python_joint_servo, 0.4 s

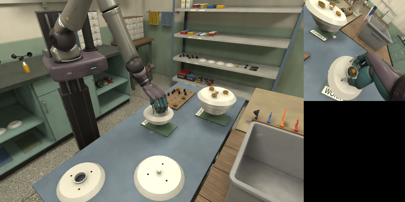R joints -27 49 10 114 33 -24 -21, 461 275 117, -1 5 -100, 95 31 0, 39, tips 14 18 124, 21 72 126, 4 72 124, -12 66 122, -28 68 109. Torso joints 832. Base. Camera 1017 -152 577, -70 49 -51, 59 81 -3
arm.servo_j([-0.470, 0.863, 0.172, 1.989, 0.572, -0.422, -0.363])
arm.gripper.move(0.039)
arm.move_thumb(0.014, 0.018, 0.124)
arm.move_index(0.021, 0.072, 0.126)
arm.move_middle(0.004, 0.072, 0.124)
arm.move_ring(-0.012, 0.066, 0.122)
arm.move_little(-0.028, 0.068, 0.109)
torso.move(0.832)
base.move(0.000, 0.000, 0.000)

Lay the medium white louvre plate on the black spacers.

arm.gripper.move(0.042)
arm.move_thumb(0.014, 0.015, 0.124)
arm.move_index(0.021, 0.074, 0.126)
arm.move_middle(0.004, 0.074, 0.125)
arm.move_ring(-0.012, 0.068, 0.122)
arm.move_little(-0.028, 0.070, 0.109)
